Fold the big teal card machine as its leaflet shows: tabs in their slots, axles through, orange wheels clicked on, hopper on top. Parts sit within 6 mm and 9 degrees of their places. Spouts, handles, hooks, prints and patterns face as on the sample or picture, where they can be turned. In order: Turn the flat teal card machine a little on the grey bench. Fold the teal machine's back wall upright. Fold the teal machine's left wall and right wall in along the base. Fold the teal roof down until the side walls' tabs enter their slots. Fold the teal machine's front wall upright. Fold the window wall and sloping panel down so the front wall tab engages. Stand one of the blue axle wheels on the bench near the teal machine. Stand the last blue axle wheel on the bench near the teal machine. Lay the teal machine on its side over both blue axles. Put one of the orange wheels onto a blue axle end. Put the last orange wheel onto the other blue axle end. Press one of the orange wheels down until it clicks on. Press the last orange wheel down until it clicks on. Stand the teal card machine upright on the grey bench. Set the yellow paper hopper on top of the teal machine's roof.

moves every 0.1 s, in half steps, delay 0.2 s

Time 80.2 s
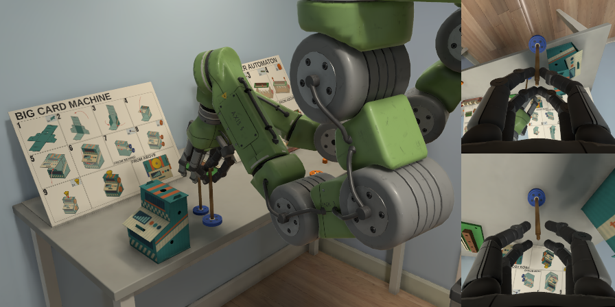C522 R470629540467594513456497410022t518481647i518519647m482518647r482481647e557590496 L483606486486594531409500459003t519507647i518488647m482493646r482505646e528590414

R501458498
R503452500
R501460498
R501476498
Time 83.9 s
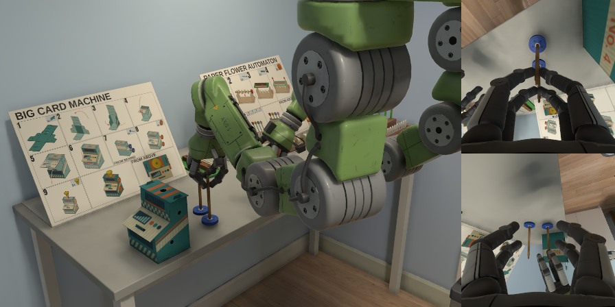C522 R511632545441576474540500408060t518462647i518538646m482538647r482462647e588604498 L479629526489594532405500468003t519507647i518488647m482493646r482505646e518592439

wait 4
Lt500496498i500506498m500504498r500495498
Lt500501500i500501500m500501500r500499500
Li500499500m500499500r500501500
Lt500501500i500498500m500499500r500502500
Lt500502500i500498500m500498500r500502500
Lt500503500i500497500m500497500r500503500
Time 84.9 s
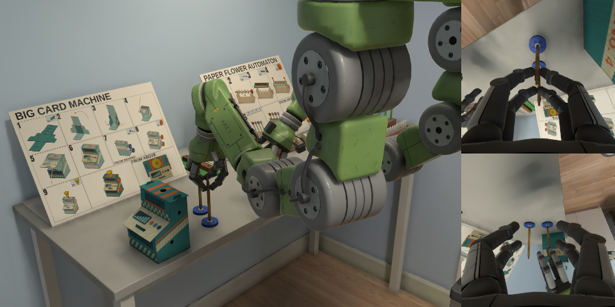C522 R511632545441576474540500408060t518462647i518538646m482538647r482462647e588604498 L479629525489594532405499468007t519509647i518486647m482492646r482507647e518593439

Lt500509499i500493499m500491500r500510500
Lt500509499i500493499m500491500r500511500
Li500496499
Li500499500m500496500
Li500501500
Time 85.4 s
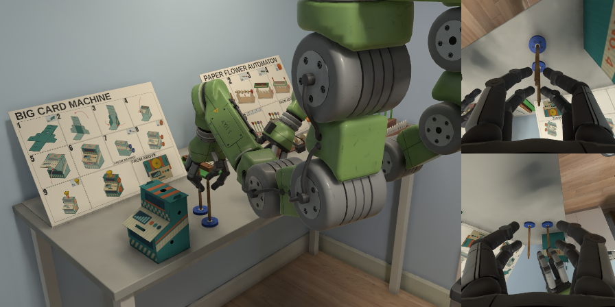C522 R511632545441576474540500408060t518462647i518538646m482538647r482462647e588604498 L479629525489594532405499468022t519518647i518480647m482484646r482516647e518593438

hold
L501488498
L501468498t500499500
L500454497
L500456497
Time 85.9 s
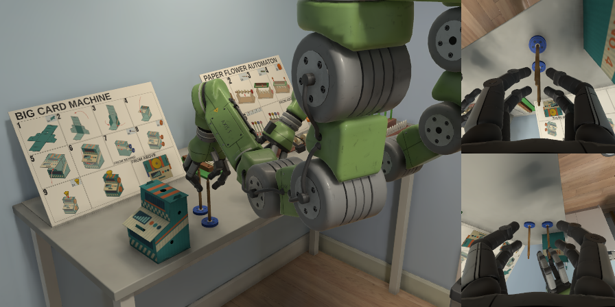C522 R511632545441576474540500408060t518462647i518538646m482538647r482462647e588604498 L479627526489594532405500468023t519520646i518481646m482481646r482519647e518591439

L500468497
L501484498
hold
hold
